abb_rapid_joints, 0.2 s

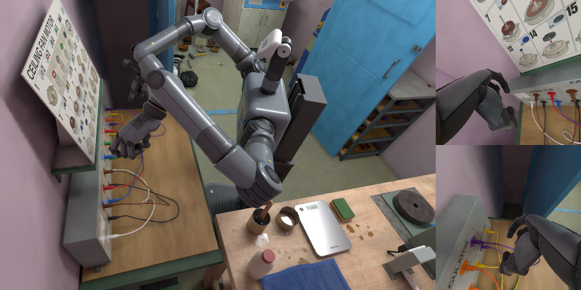R joints 122 44 -111 84 -80 73 -25, 618 -29 237, 42 37 -82, 11 -93 -36, 18, tips 17 22 108, 26 70 109, 6 44 75, -13 41 67. L joints 103 105 -70 111 -107 106 -111, 470 388 383, 3 15 -99, -61 -78 -13, 18, tips 18 -22 107, 26 -70 109, 6 -44 75, -13 -40 67. Torso joints 644. Base. Camera 282 818 951, -7 -67 -74, -99 -7 16
T_ROB_R: MoveAbsJ [122.1,43.6,-110.8,83.7,-80.2,73.4,-24.7], vmax, fine, tool0;
T_ROB_R: g_MoveTo 18.0;
T_ROB_R: Set_thumb [17.4,22.4,107.6];
T_ROB_R: Set_index [26.1,69.9,108.7];
T_ROB_R: Set_middle [5.6,43.8,74.8];
T_ROB_R: Set_ring [-13.1,40.6,66.6];
T_ROB_L: MoveAbsJ [102.6,104.9,-69.5,110.8,-107.0,105.6,-110.9], vmax, fine, tool0;
T_ROB_L: g_MoveTo 18.2;
T_ROB_L: Set_thumb [17.5,-22.4,107.4];
T_ROB_L: Set_index [26.1,-70.3,109.0];
T_ROB_L: Set_middle [5.6,-43.9,74.7];
T_ROB_L: Set_ring [-13.1,-40.2,66.6];
Set_torso [644.2];
Set_base [0.0,0.0,0.0];

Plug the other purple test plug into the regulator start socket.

T_ROB_R: MoveAbsJ [128.4,40.1,-109.7,86.5,-81.7,79.3,-24.8], vmax, fine, tool0;
T_ROB_R: g_MoveTo 18.4;
T_ROB_R: Set_thumb [17.5,22.7,107.9];
T_ROB_R: Set_index [26.5,70.4,108.8];
T_ROB_R: Set_middle [5.6,43.5,74.9];
T_ROB_R: Set_ring [-13.3,40.9,66.5];
T_ROB_L: MoveAbsJ [102.6,105.0,-69.5,110.8,-107.0,105.6,-110.9], vmax, fine, tool0;
T_ROB_L: g_MoveTo 18.5;
T_ROB_L: Set_thumb [17.5,-22.3,107.4];
T_ROB_L: Set_index [26.4,-71.3,108.6];
T_ROB_L: Set_middle [5.6,-43.8,73.9];
T_ROB_L: Set_ring [-13.3,-40.2,66.7];
